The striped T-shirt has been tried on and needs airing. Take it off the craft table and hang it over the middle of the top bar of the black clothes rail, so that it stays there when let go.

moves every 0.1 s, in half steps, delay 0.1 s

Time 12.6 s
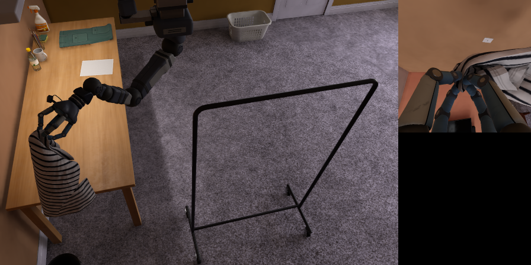C551 R369716419446518418559578478017t500483644i503501643m497516643r484499644e426756509

R579440436487484501500
R582440438488484502500
R588444440488484502500
R590444445487484501500
R591444448487484501500
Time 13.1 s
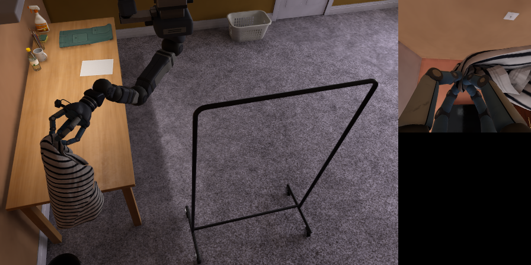C551 R391700401459507409561576478017t500483644i503501643m497516643r483499644e435745501

R594444451489484500500
R597446454489484500500
R599448457489482500500t500520488
R601450462490482498500
R603450467490484498500r532501478
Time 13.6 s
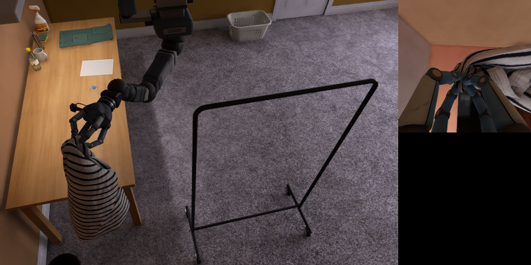C551 R418685388473498404565573480017t500483644i502501643m496516643r483499644e447734495

R602452471490484498500
R595454477490484498500
R585460482492486499500i469499474
R565472487494490500500
R546480492496492499500
